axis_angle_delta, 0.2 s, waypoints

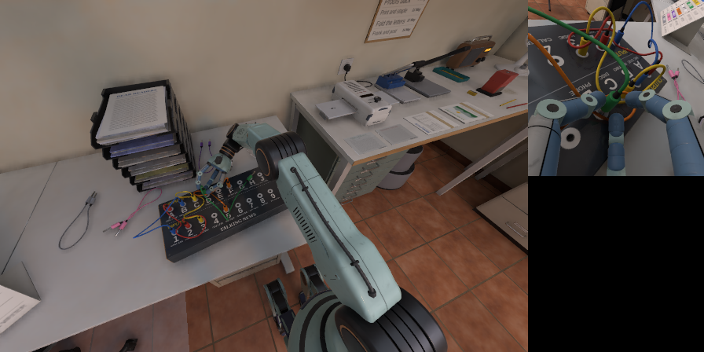R 497 270 823, -54 73 -43, 82 58 -5, 23, tips 0 -21 147, 18 10 147, -14 9 146. Base. Camera 53 184 1394, 58 -21 -79, -34 -94 0

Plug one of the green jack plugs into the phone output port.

position: 0.0 0.1 0.0; rotation: -0.86 -0.50 -0.13 3.9; gripper: 2.6; thumb: 0.0 0.2 0.0; index: 0.0 0.0 0.0; middle: -0.6 0.3 0.1
base: 0.0 0.0 0.0
